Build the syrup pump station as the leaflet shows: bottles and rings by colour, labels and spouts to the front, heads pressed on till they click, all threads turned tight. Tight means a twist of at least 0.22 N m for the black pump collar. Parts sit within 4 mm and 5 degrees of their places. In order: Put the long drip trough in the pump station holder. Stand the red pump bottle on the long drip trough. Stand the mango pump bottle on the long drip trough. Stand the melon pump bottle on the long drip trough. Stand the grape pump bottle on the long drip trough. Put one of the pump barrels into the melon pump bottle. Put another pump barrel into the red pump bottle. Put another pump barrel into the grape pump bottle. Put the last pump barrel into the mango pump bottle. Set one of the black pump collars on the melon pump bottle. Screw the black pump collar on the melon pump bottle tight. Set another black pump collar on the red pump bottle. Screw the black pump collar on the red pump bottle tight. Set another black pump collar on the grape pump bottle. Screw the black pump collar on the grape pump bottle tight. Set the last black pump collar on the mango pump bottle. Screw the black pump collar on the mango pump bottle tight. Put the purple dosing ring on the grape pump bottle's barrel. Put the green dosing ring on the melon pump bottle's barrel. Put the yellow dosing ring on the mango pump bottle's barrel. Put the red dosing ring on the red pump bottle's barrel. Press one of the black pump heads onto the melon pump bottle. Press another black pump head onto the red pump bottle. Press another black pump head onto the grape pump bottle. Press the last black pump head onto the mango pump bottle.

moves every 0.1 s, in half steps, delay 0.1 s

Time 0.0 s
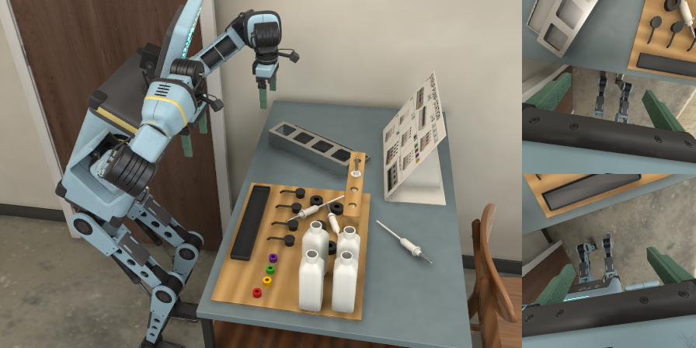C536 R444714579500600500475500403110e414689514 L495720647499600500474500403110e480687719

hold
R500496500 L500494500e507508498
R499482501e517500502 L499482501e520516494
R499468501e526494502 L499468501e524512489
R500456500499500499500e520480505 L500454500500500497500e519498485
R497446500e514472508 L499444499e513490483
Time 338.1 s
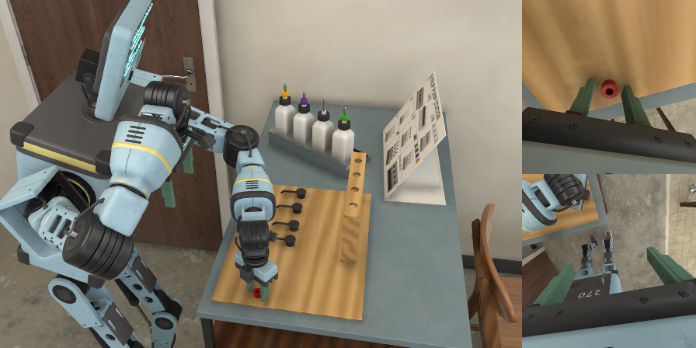C536 R447685492500600500479500402110e421667428 L484788504500600500572500430042e475719579

L500498500499498499478
hold
L500500500500500500500
hold
hold
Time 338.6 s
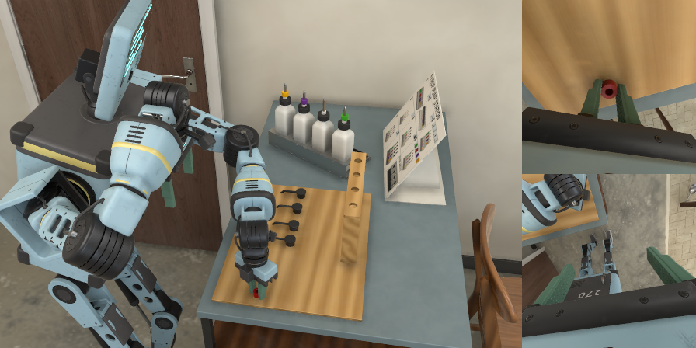C536 R447685492500600500479500402110e421667428 L484788504500600500572500431023e475719580

L500500500500500500495
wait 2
L500486500
L502468504
L508456521
L514450543
L524452566
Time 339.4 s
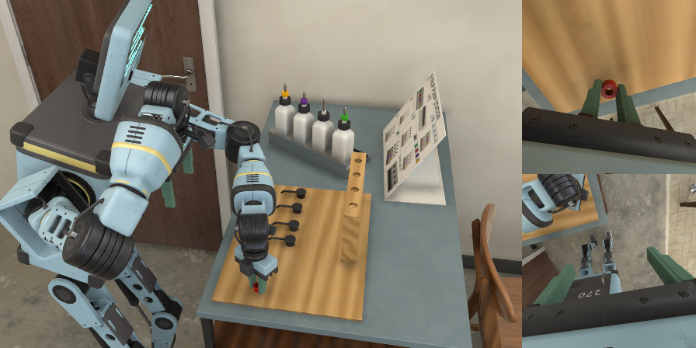C536 R446685491500600500479500402110e421667428 L485782506500600500572499431023e477715582

L530456582
L530460591
L532462592
L530464591
L530462591
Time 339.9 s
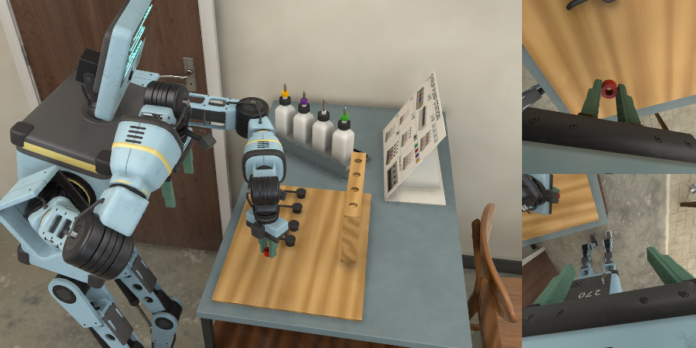C536 R447685492500600500479500402110e421667428 L493770528500600499572499431023e483708605

L530462591
L533462591
L532462589
L530462591
L530462591
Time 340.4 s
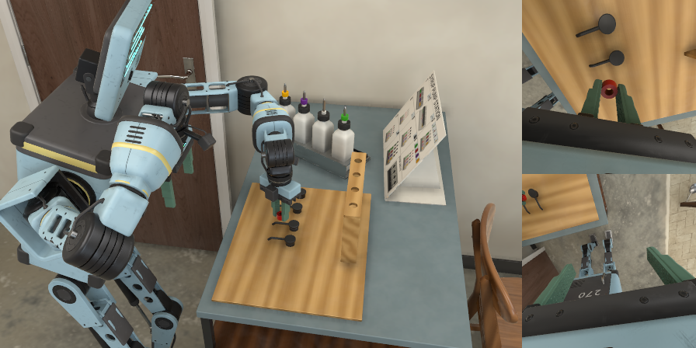C536 R447685492500600500479500402110e421667428 L502760553500600499572500431023e483703628

L530462591e478476567
L530464591e474476566
L532464589
L532462589
L530464591
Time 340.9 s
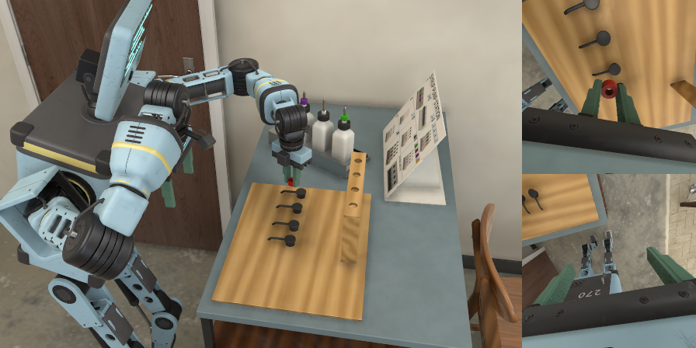C536 R446684492500600500479500402110e421667428 L512749578500600499572499431023e476697647

L530464591
L532462592
L530462591
L529462589
L529460589
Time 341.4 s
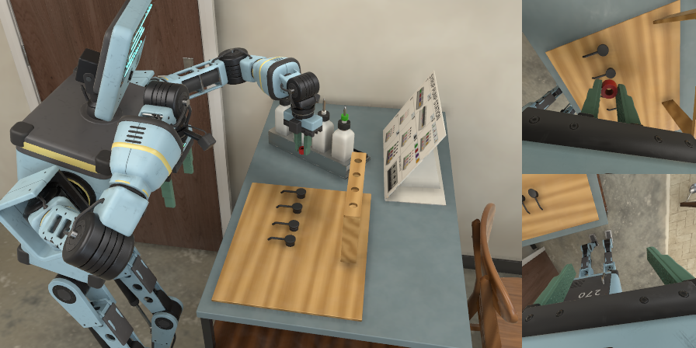C536 R447685492500600500479500402110e421667428 L521739603500600499572500431023e469694660

L530460591e480480522
L530464591
L530464591
L532470592
L532472592
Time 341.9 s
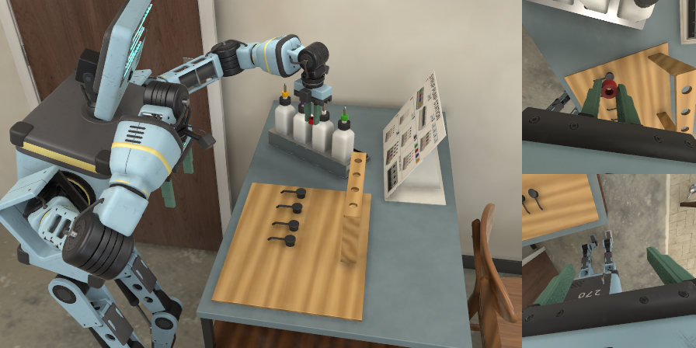C536 R446685492500600500479500402110e421667428 L530728628500600499572500431023e464690665

L535476592
L535482592
L535490592
L533498585
L526510560
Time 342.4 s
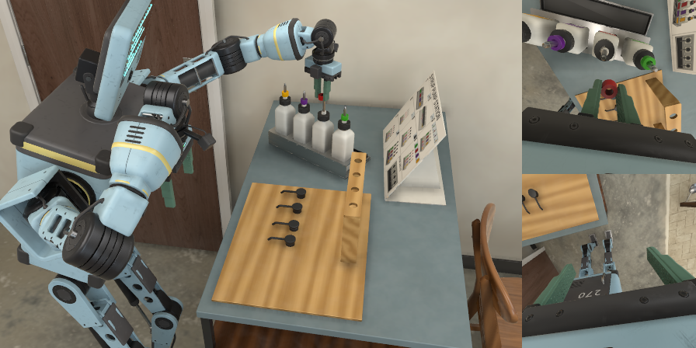C536 R446685492500600500479500402110e421667428 L540723653500600499572500431023e466688663

L515518533
L508514512
hold
L500500500
hold
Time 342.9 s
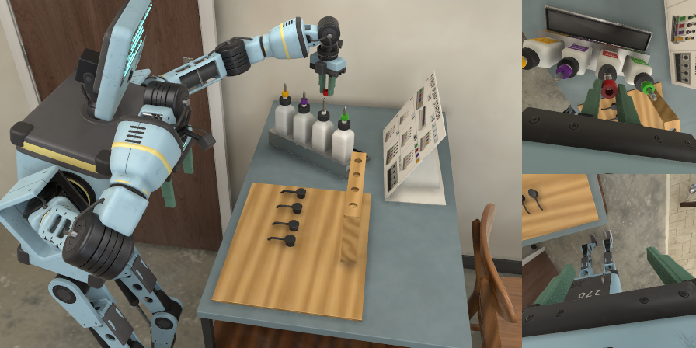C536 R447685492500600500479500402110e421667428 L544725662500600500572500431023e468688659

L499500499
L494502492
L487504485
L490506488
L496510496
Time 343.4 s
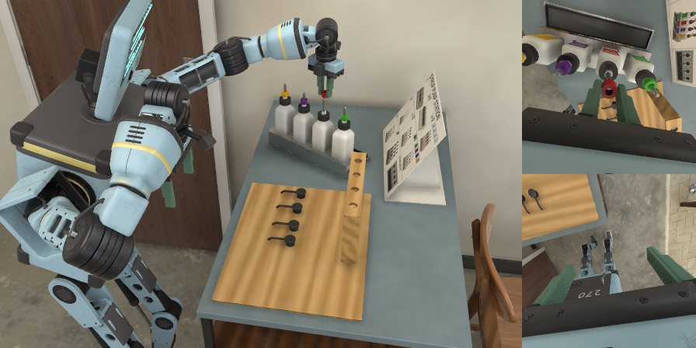C536 R447685492500600500479500402110e421667428 L542726661500600500572500431023e467688662

L500516497
L501520499
L501520501
L500522500
L500534500
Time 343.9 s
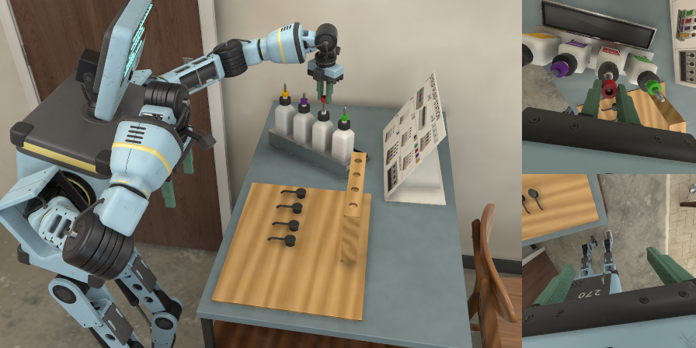C536 R447685492500600500479500402110e421667428 L542730660500600500572500431023e466690663

L500544500
L500538500
L500526500
L500512500
L500504500
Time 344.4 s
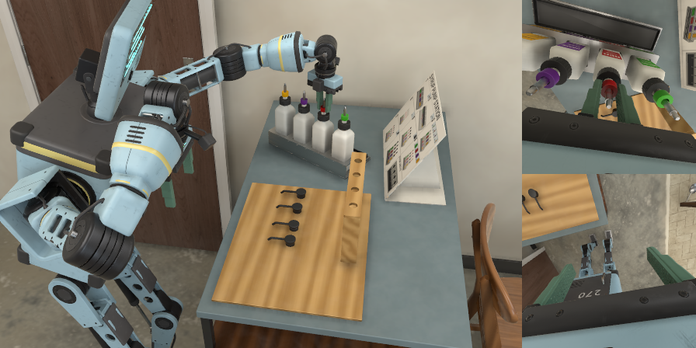C536 R447685492500600500479500402110e421667428 L542739660500600500572500431023e465694665

hold
hold
L501502501500500500511
hold
hold
hold
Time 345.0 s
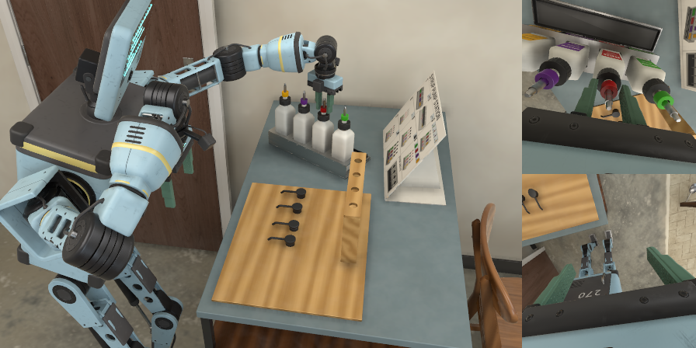C536 R447685492500600500479500402110e421667428 L542740660500600500572500431034e465695665

L500492500
L499482499
L499464499
L500444500
L500430500
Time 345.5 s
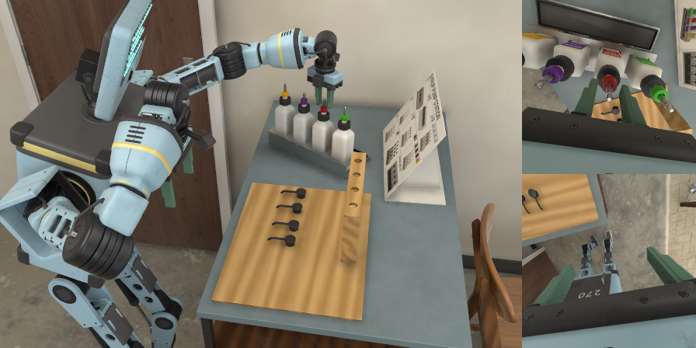C536 R447685492500600500479500402110e421667428 L542734660500600500572500431034e465693664

L499428499
L500438500
L500458500
L500478500
L500492500
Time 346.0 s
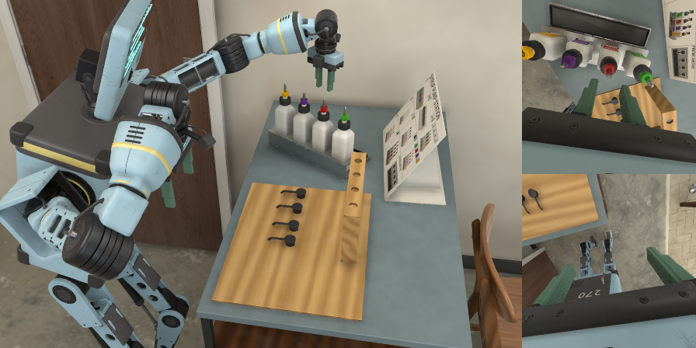C536 R447685492500600500479500402110e421667428 L542718660500600500572500431034e467685660

hold
hold
B500502500
B500506500
B500512500
B500518501
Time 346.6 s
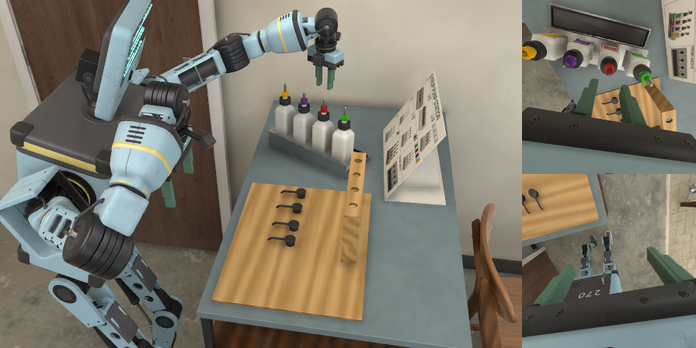C536 R447685492500600500479500402110e421667429 L542717661500600500572500431034e468685661

B500524501
B500528501
B501531500
B501533501
B500534501
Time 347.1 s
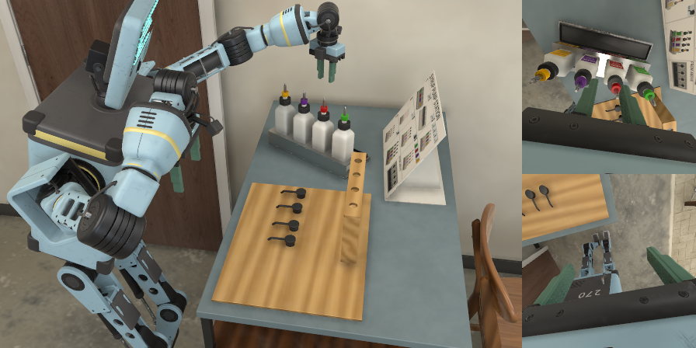C536 R450685506500600500479500402110e424667443 L544718675500600500573500431034e470685674

B500533501
B500532501
B500529501
B500525500
B500520500
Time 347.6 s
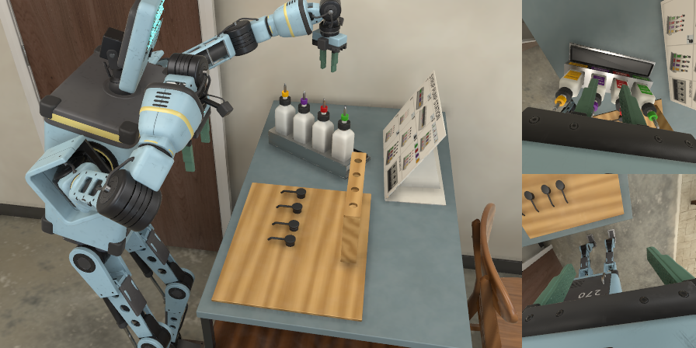C536 R454684524500600500480500402110e429667460 L548718693500600500573500431034e474685692

B500515500
B500509500
hold
hold
L496500480500492500520
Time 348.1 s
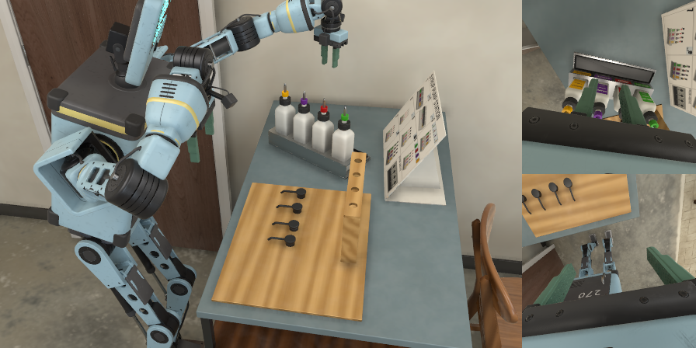C536 R456684531500600500480500402110e430667467 L550718700500600500573500431034e475685699

L494502465500482500500
L492506449500474500500
L489506435499468501500
L486506427499464501500
L486506424499464501500
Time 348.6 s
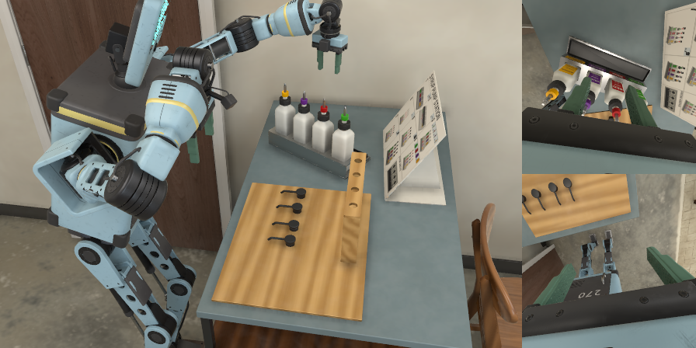C536 R455685531500600500480500402110e430667467 L547719689500600500584500446054e474687700

L489508424499464501500
L490510425497462500500
L492512427499462499500
L492512427500464500500
L490516428499464501500
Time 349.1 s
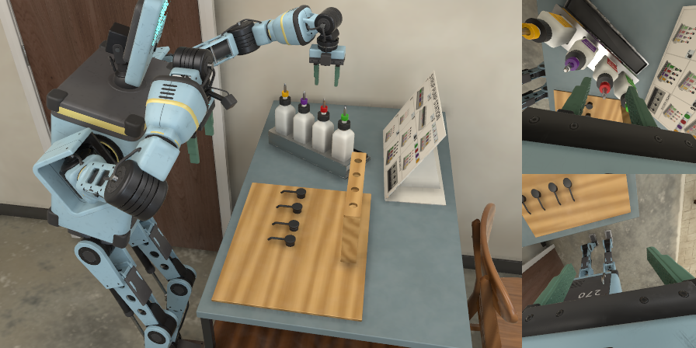C536 R455685531500600500480500402110e430667467 L544721668500600499598500479054e476689699

L490522434497464500500
L489530438499464499500
L488534442500464500500
L487540447499462501500e505510491
L484544450500462500500
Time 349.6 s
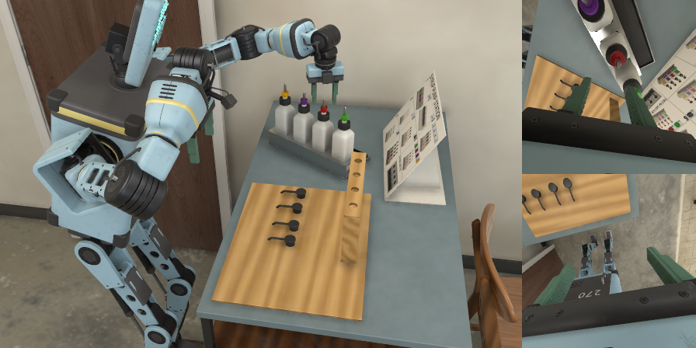C536 R455685531500600500480500402110e430667467 L540728650501600499599500513054e479692695

L481548453500464500500
L481552455500464500500
L480552457500464500500
L480552457500464500500
L480552457500464500500
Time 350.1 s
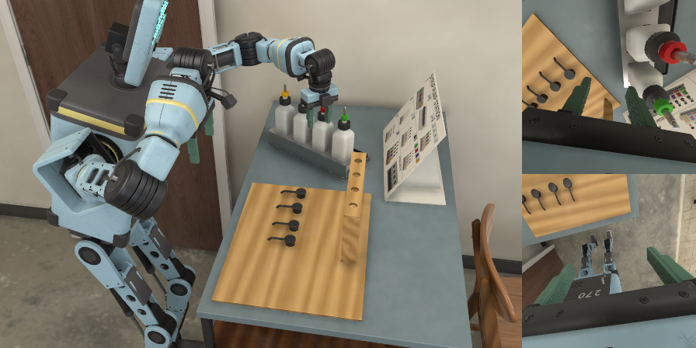C536 R455685531500600500480500402110e430667467 L535742637501600500588500547054e481696692

L481550455500464500500
L480552457499464501500
L480552457499464501500
L480552457500464500500
L481552455500464500500
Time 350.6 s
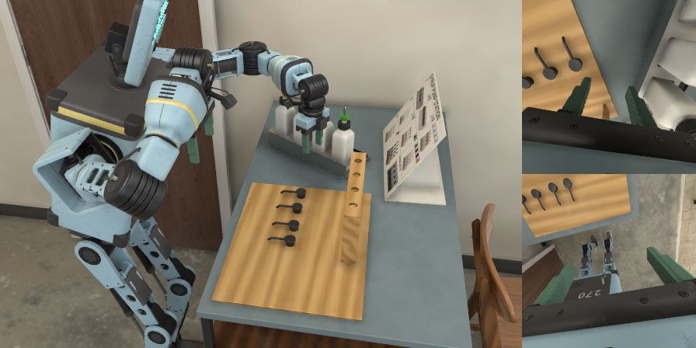C536 R455685531500600500480500402110e430667467 L529756625500600500567500574054e483703688

L481552455500462500500
L480554457500462500500e510520477
L480554457500464500500
L481552458500466500500
L486540465500472500500
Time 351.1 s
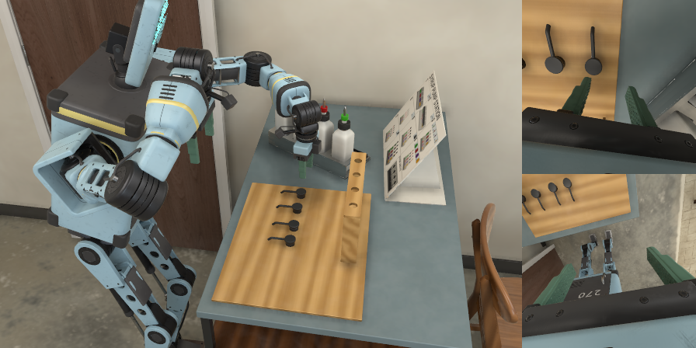C536 R455685531500600500480500402110e430667467 L523771613500600500537500593054e486710681

L489532476500478500500
L494516486499488499500
L497506497
hold
hold
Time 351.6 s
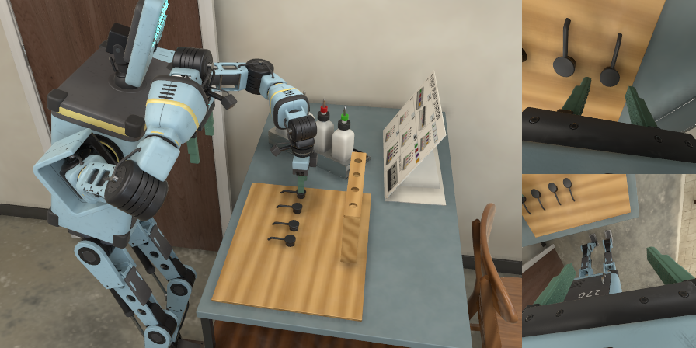C536 R455685531500600500480500402110e430667467 L520778607500600500521500598054e487714677

hold
hold
hold
L501500501
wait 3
L496510499
L491522497
L493536499
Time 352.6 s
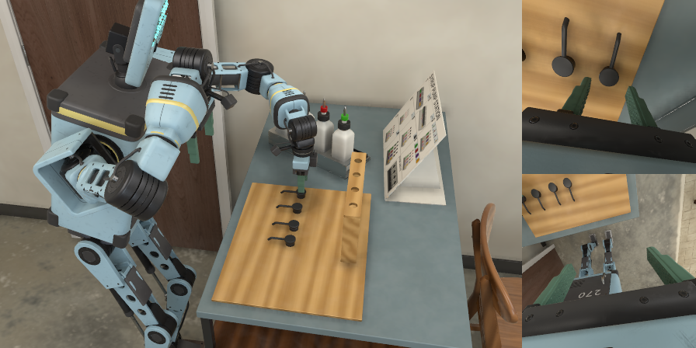C536 R455685531500600500480500402110e430667467 L520779607500600500521500598054e487714677

L496544499
L497538500
L500524500
L500512500
hold
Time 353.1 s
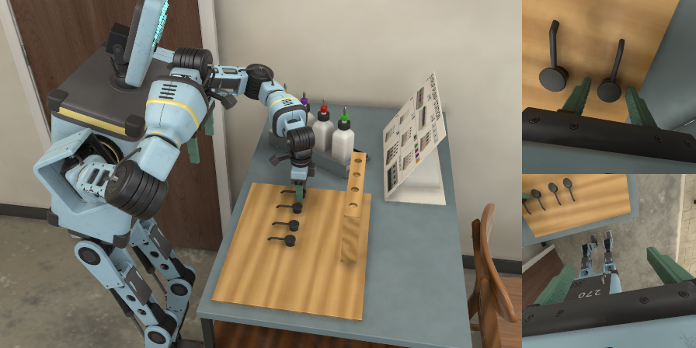C536 R455685531500600500480500402110e430667467 L519788607500600500521500598054e486718676

hold
L500500500500500500460
L500500500500500500460
L500500500500500500460
L500500500500500500463
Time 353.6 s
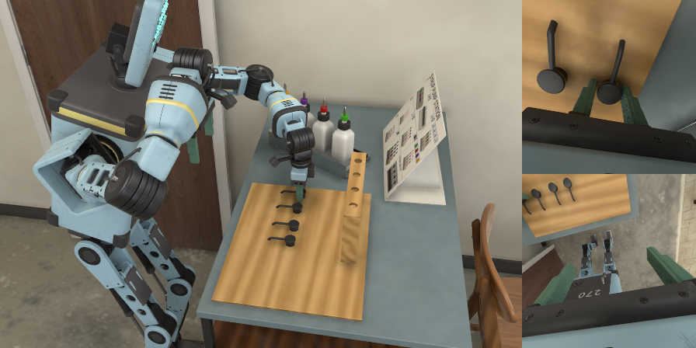C536 R455685531500600500480500402110e430667467 L519789607500600500521500598033e486719676

hold
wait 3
L500484500
L501464501500502500500
L507446507500512500500
L510440515501524501500
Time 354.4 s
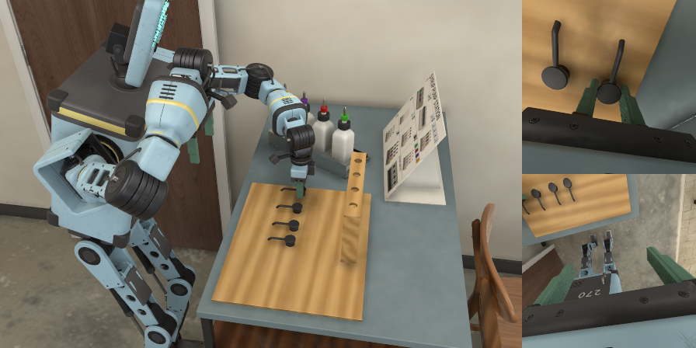C536 R455685531500600500480500402110e430667467 L519785607501600500521500598032e486717677

L516442521501532501500
L518452522500536500500
L519458523500536500500
L519460523500536500500
L518462522500536500500
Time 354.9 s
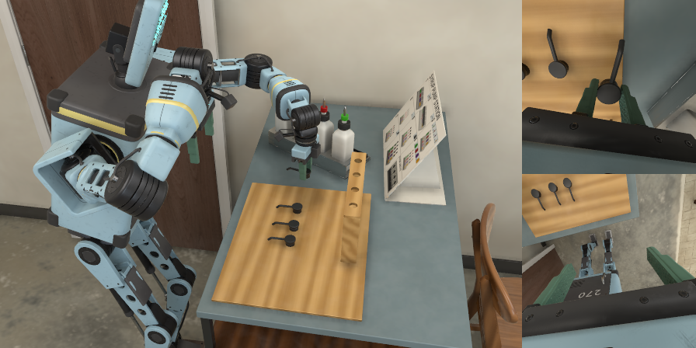C536 R455685531500600500480500402110e430667467 L523770613500600500549500587032e486710680

L518460522500534500500
L516458523501534501500
L516456523500536500500
L516458523500536500500e497474509
L519460523500536500500e497474506
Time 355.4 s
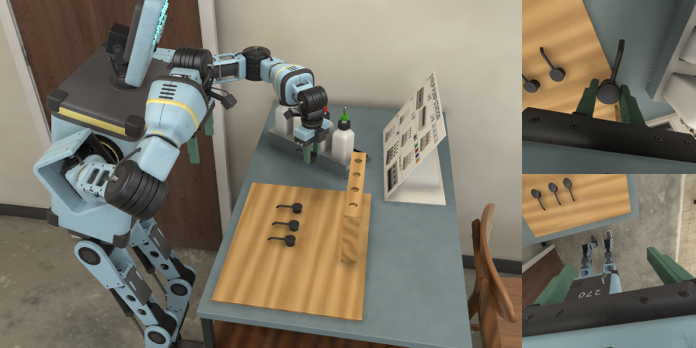C536 R455685531500600500480500402110e430667467 L528759619500600500576500566032e485704683

L519460523500536500500
L518460525500536500500
L518462525501536501500
L519460523500536500500
L518460522500536500500
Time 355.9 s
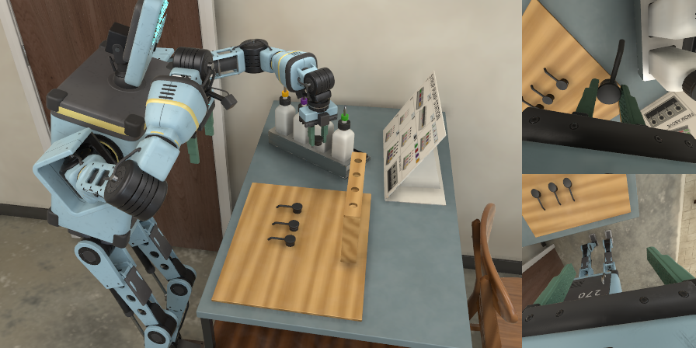C536 R455685531500600500480500402110e430667467 L534748626500600500593500536032e485698685

L516460523501536499500
L518460522501536499500
L516460523500536500500
L516458521500536500500
L515460522500534500500
